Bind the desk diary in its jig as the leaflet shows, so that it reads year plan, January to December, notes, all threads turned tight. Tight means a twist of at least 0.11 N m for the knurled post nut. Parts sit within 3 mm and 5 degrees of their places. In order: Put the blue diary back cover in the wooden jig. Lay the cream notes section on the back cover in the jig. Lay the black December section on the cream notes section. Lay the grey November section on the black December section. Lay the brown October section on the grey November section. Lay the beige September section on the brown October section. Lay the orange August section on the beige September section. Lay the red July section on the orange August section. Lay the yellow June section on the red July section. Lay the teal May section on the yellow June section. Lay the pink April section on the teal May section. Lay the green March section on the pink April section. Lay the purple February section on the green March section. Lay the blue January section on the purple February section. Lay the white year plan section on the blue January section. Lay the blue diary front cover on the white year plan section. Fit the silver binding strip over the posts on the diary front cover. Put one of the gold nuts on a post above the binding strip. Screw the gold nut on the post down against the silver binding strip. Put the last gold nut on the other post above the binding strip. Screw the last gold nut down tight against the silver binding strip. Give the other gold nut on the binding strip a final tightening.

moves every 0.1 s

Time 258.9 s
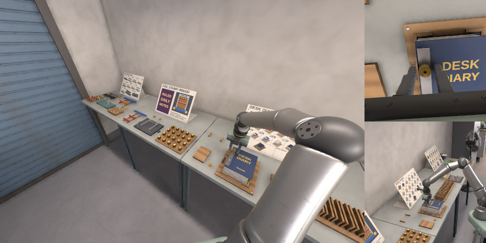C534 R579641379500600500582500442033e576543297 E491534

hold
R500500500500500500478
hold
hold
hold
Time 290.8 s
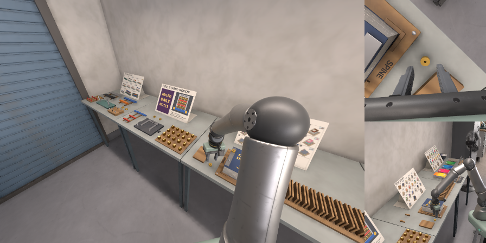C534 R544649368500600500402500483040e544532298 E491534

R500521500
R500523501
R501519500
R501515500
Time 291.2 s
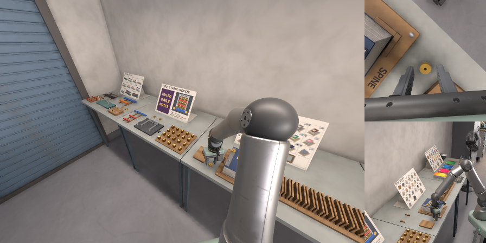C534 R544658368500600500401500483040e545535304 E491534

R500512500
R499507500
R500503500
hold
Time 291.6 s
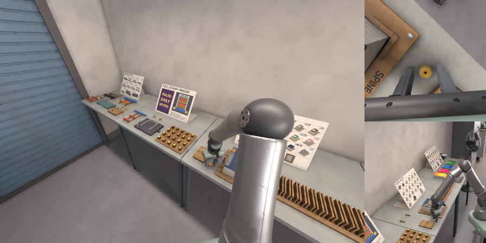C534 R544661368500600500402500483040e546536306 E491534

R500500500
hold
hold
R500500500500500500469
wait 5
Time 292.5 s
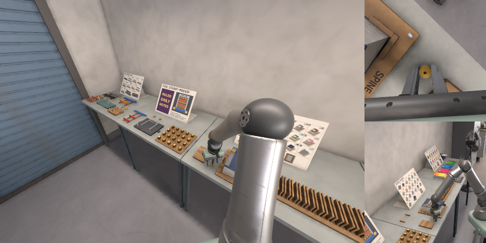C534 R544661368500600500402500483021e546536306 E491534

hold
hold
R500494500
R500485500
R500478500500491500500
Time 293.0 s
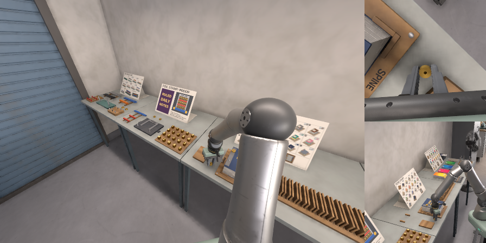C534 R544658368500600500401500483021e545535304 E491534

R500476500499477500500
R501474500499465500500
R501473500500457500500
R503473499500452500500
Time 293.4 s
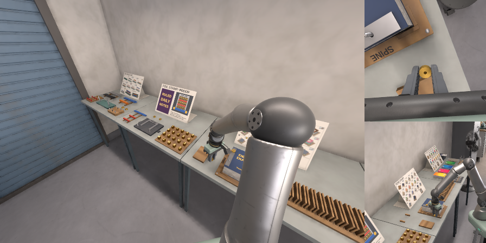C534 R544646368500600500421500438021e546532297 E491534

R506475498500451500500
R511479496500451501500
R516483494500450501500
R521488493500450500500e512497488
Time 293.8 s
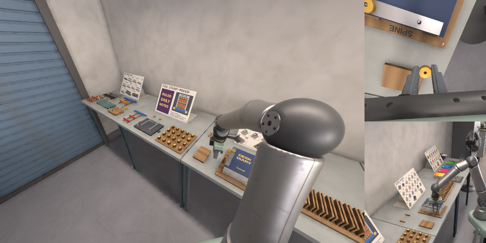C534 R548637366499600500485500401021e549529290 E491534

R524493492500450500500e513499489
R526497491500453500500e511500491
R525499492500457500500
R522500493500468500500
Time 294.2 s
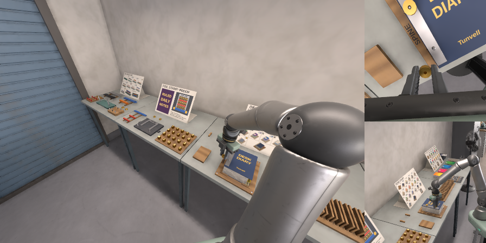C534 R559635363500600500553500415021e554529286 E491534

R517500494500484500500
R510500496500494499500
R506500498
R504500499500499500500
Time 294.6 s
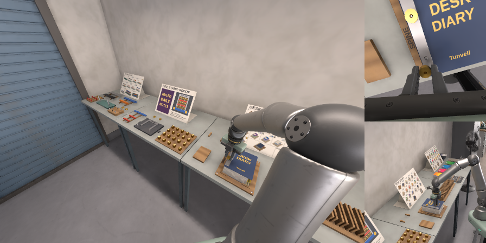C534 R565635361500600500566500425021e555529284 E491534

hold
hold
R500500500
hold
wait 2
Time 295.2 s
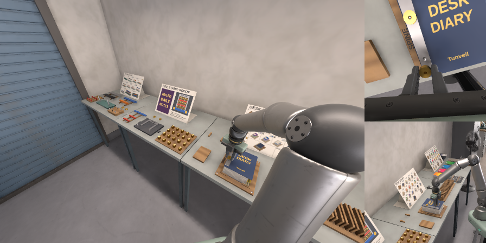C534 R565635361500600500566500425021e555529284 E491534

R504503503
R507507506
R506509505
R503508502
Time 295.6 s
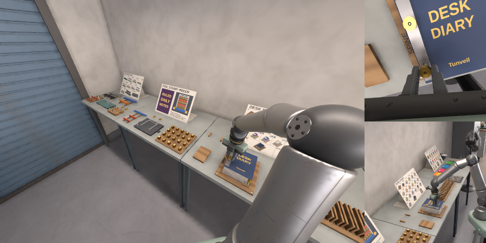C534 R567637362500600499566500425021e558530286 E491534

R501505501
R501504500
R500504500
R500504500
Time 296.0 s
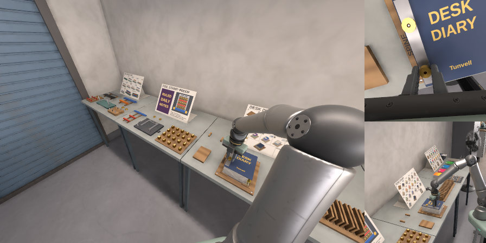C534 R568639362500600500566500425021e559531288 E491534

R500504500
R500504500
hold
hold
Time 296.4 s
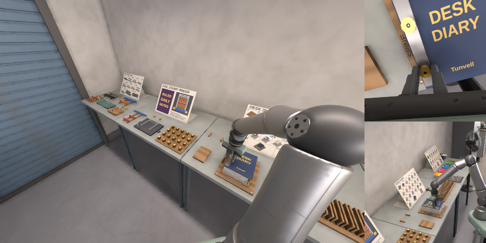C534 R568641362500600500566500425021e560531288 E491534

hold
R500500500500516500500
R500500499500533500500
R500500499500545500500
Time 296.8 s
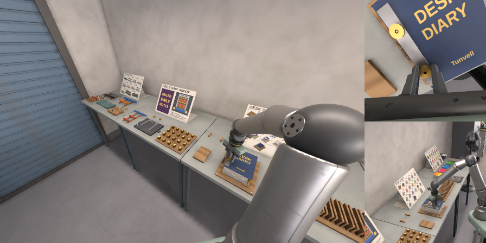C534 R568641362500600500546500411021e558531288 E491534

R500500499500553500500
R500500499500556500500
R500500499500557500500
R500500499500557500500
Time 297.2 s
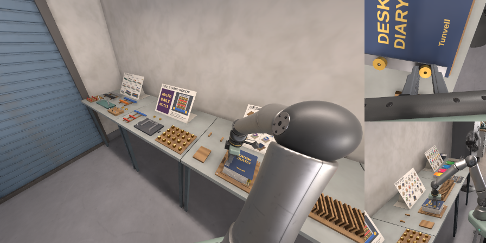C534 R568641362500600500465500406021e553530289 E491534

R499500499500557500500
R499500499499558500500
R499500499499557500500
R499500500500557500500
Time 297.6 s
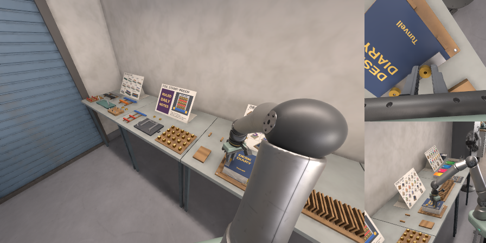C534 R567641362500600500403500477021e549530291 E491534

R499500500500557500500
R499500500500557500500e496500502
R499500500500557500500
R499500501500557500500
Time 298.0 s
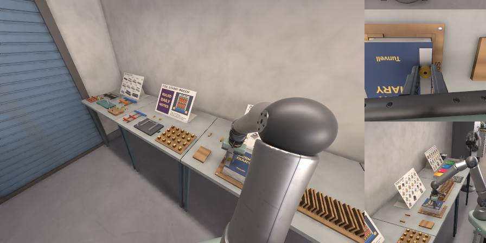C534 R567641362500600500420500560020e547530292 E491534

R499500501500557500500
R500500501500557500500
R500500501500557500500
R500500501500557500500
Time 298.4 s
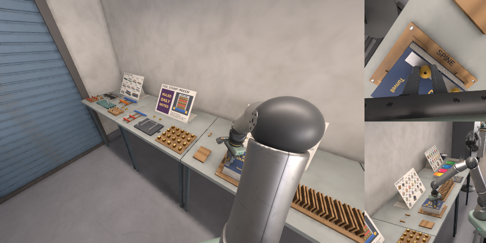C534 R567641362500600500495500600020e544530293 E491534

R500500501500558500500
R501500501500557500500
R501500501500557500500
R501500501500557500500
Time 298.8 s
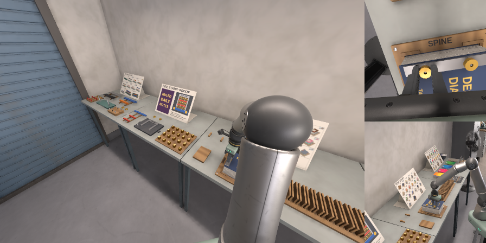C534 R567641363500600500573500568020e541530294 E491534

R501500500500556500500
R501500500500548500500e497500501
R501500500500537500500
R501500500500522500500
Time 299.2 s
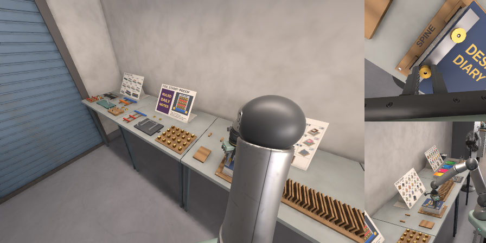C534 R567641363500600500600500510020e539530295 E491534

R501500500500510500500
hold
hold
R500499499500485500513
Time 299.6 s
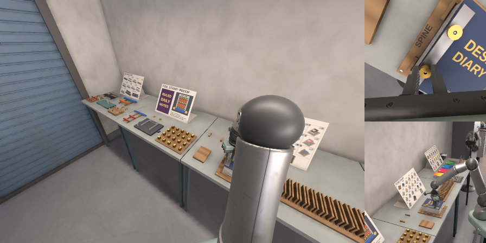C534 R567641363500600500600500507020e538530295 E491534

R500498499500468500500
R500498499500455500500
R500500500500448500500
R500500500500445500500
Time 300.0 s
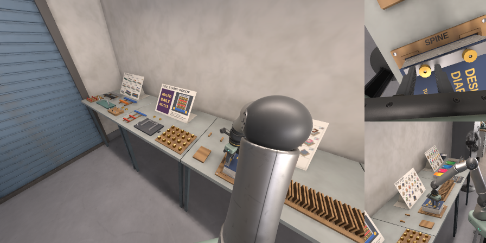C534 R568641362500600500571500570033e540530294 E491534

R500500500500444500500
R500500500500444500500
R500500500500444500500
R500500500500444500500
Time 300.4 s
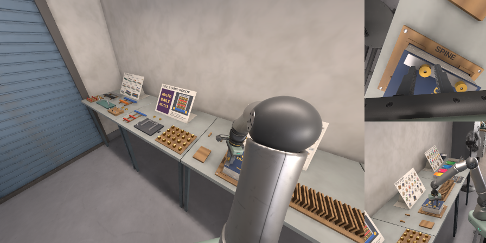C534 R567641362500600500504500600033e543530293 E491534

R500500500500444500500
R500500500500445500500
R500500500500445500500e510500496
R500500500500444500500
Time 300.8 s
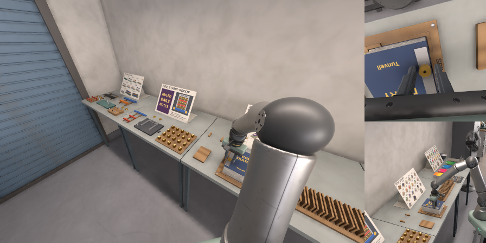C534 R567641363500600500428500569033e546530292 E491534

R500500500500444500500
R499500500500444500500
R500500499500444500500
R501500499500444500500
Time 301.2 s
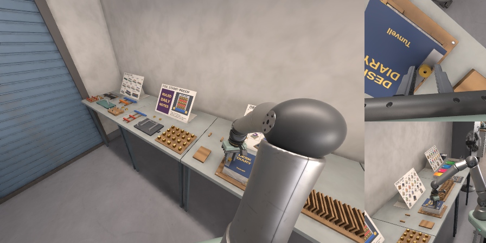C534 R567641362500600500402500480033e549530291 E491534

R500500500500445500500
R500500501500445500500
R500500500500444500500
R500500500500444500500
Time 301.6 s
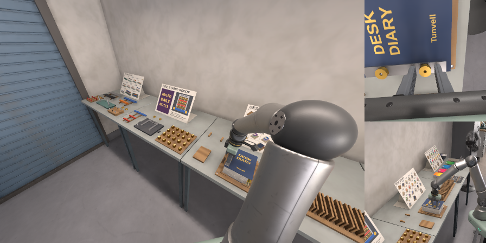C534 R567641362500600500442500419033e552530290 E491534

R500501500500444500500
R500500500500444500500e512502497
R500500500500444500500
R501500500500444500500
